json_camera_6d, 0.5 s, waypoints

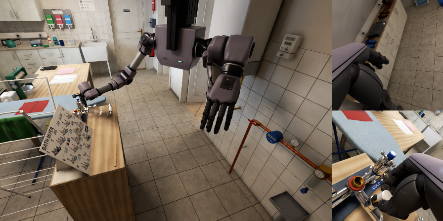R -659 -48 1273, -5 81 59, -63 -49 61, 16, tips 15 30 124, 22 61 126, 5 62 125, -11 40 61, -27 38 55. L 149 21 510, -3 82 57, 51 -47 72, 96, tips 15 12 123, 26 -105 124, 5 -106 125, -16 -106 122, -40 -102 103. Base. Camera 831, 3 -82 -57
{"right": {"position": [-0.659, -0.048, 1.273], "rotation": [-0.778, 0.336, -0.531, -0.626, -0.485, 0.611], "gripper": 0.016, "thumb": [0.015, 0.030, 0.124], "index": [0.022, 0.061, 0.126], "middle": [0.005, 0.062, 0.125], "ring": [-0.011, 0.040, 0.061], "little": [-0.027, 0.038, 0.055]}, "left": {"position": [0.149, 0.021, 0.510], "rotation": [-0.858, -0.308, 0.410, 0.512, -0.474, 0.716], "gripper": 0.096, "thumb": [0.015, 0.012, 0.123], "index": [0.026, -0.105, 0.124], "middle": [0.005, -0.106, 0.125], "ring": [-0.016, -0.106, 0.122], "little": [-0.040, -0.102, 0.103]}, "base": [0.000, 0.000, 0.000]}

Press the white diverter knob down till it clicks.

{"right": {"position": [-0.660, -0.052, 1.269], "rotation": [-0.778, 0.335, -0.532, -0.626, -0.486, 0.610], "gripper": 0.001, "thumb": [0.016, 0.044, 0.120], "index": [0.021, 0.052, 0.123], "middle": [0.005, 0.055, 0.122], "ring": [-0.011, 0.041, 0.057], "little": [-0.027, 0.039, 0.053]}, "left": {"position": [0.149, 0.021, 0.510], "rotation": [-0.859, -0.308, 0.410, 0.512, -0.474, 0.716], "gripper": 0.096, "thumb": [0.015, 0.012, 0.123], "index": [0.026, -0.105, 0.124], "middle": [0.005, -0.106, 0.125], "ring": [-0.016, -0.106, 0.122], "little": [-0.040, -0.102, 0.103]}, "base": [0.000, 0.000, 0.000]}
